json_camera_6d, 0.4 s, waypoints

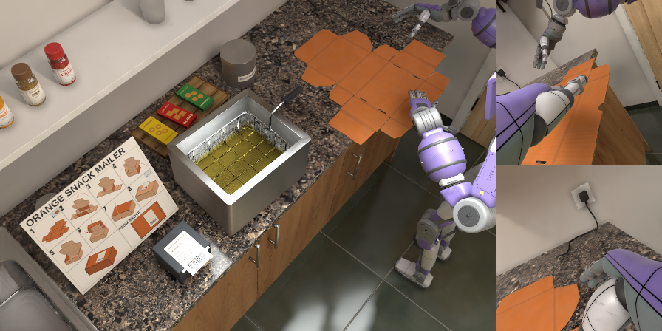R 563 -508 1798, -76 58 29, -35 -74 57, 96, tips 15 -12 123, 21 106 124, 4 106 125, -13 107 122. L 558 -148 1633, 5 37 93, -18 92 -35, 29, tips 62 -100 76, 26 -140 101, 4 -149 106, -17 -142 101. Base. Camera 2234, -1 -55 -83
{"right": {"position": [0.563, -0.508, 1.798], "rotation": [-0.546, -0.333, -0.769, -0.351, -0.742, 0.571], "gripper": 0.096, "thumb": [0.015, -0.012, 0.123], "index": [0.021, 0.106, 0.124], "middle": [0.004, 0.106, 0.125], "ring": [-0.013, 0.107, 0.122]}, "left": {"position": [0.558, -0.148, 1.633], "rotation": [0.982, 0.148, -0.114, -0.179, 0.918, -0.354], "gripper": 0.029, "thumb": [0.062, -0.100, 0.076], "index": [0.026, -0.140, 0.101], "middle": [0.004, -0.149, 0.106], "ring": [-0.017, -0.142, 0.101]}, "base": [0.000, 0.000, 0.000]}

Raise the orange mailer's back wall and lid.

{"right": {"position": [0.558, -0.513, 1.802], "rotation": [-0.539, -0.422, -0.729, -0.329, -0.692, 0.643], "gripper": 0.096, "thumb": [0.015, -0.012, 0.123], "index": [0.021, 0.106, 0.123], "middle": [0.004, 0.106, 0.125], "ring": [-0.013, 0.107, 0.122]}, "left": {"position": [0.559, -0.138, 1.649], "rotation": [0.984, 0.140, -0.110, -0.171, 0.919, -0.354], "gripper": 0.028, "thumb": [0.055, -0.104, 0.075], "index": [0.027, -0.143, 0.097], "middle": [0.004, -0.154, 0.101], "ring": [-0.018, -0.144, 0.098]}, "base": [-0.001, -0.001, 0.000]}
